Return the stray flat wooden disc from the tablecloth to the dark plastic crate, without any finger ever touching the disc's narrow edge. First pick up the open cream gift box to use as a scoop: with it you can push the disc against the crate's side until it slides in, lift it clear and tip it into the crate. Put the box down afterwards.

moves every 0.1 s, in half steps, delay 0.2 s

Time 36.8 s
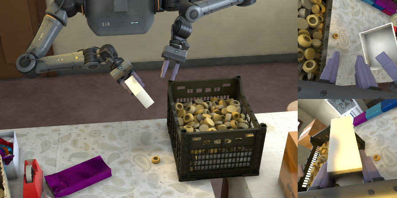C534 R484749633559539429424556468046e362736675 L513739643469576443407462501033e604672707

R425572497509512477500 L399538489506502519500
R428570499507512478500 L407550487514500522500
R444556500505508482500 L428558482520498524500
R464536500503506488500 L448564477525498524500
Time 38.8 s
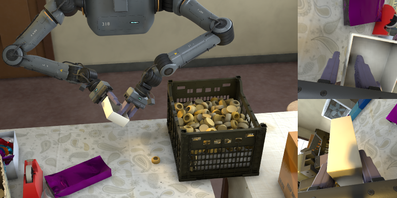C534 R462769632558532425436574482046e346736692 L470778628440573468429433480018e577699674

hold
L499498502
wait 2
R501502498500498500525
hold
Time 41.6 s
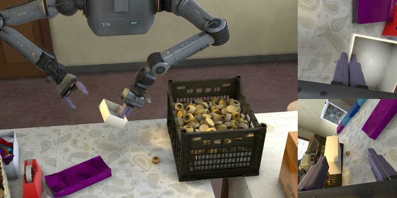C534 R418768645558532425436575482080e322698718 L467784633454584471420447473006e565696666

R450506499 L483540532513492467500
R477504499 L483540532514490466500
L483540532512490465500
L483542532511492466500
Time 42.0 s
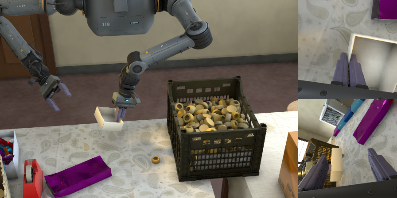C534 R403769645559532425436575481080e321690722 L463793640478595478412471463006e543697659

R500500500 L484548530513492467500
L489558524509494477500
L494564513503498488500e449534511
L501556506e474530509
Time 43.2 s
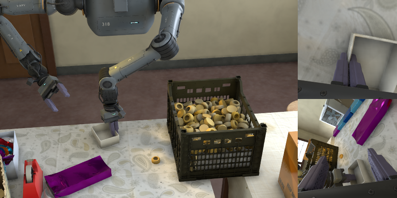C534 R403769644558532425436575482080e321690722 L459816647506599487410500455006e517709660

hold
hold
hold
hold
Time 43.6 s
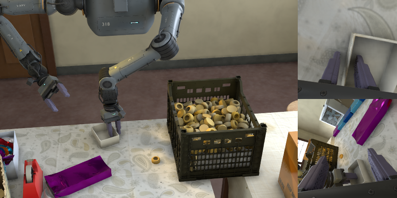C534 R403769644558532425436575482080e321690722 L459816647506599487410500455030e517709660

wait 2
L499488502
L498472503500500500503
L497446505
L496422509500500500518
L494406508e502432489
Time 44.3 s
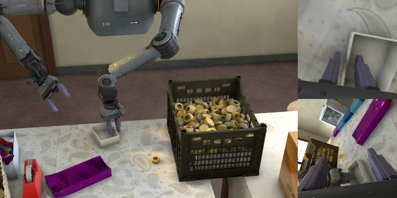C534 R403769644558532425436575482080e321690722 L458809648506599487410500455030e518705659

L494402508501500498527e496412492
L495402507e495400497
L495406507502500501507e498400503
L498426506e498426506
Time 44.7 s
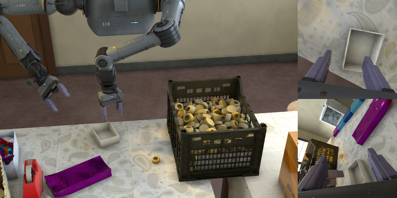C534 R403769644558532425436575481080e321690722 L457788650506599487410500456064e518687658

L499452504501500498500e495450507
L501478503e494470505
L499492502
hold
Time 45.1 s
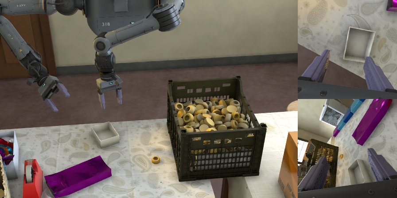C534 R403769644558532425436575482080e321690722 L457776651506599487410500456070e518674659

hold
hold
hold
hold
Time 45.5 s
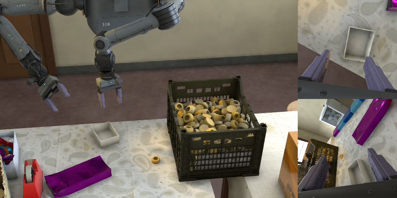C534 R403769644558532425436575482080e321690722 L457776651507599487410500456070e517674659

hold
hold
hold
hold
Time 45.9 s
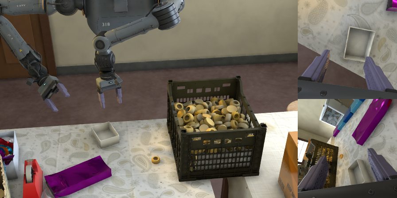C534 R403769644558532425436575482080e321690722 L457776651507599487410500456070e517674659

done
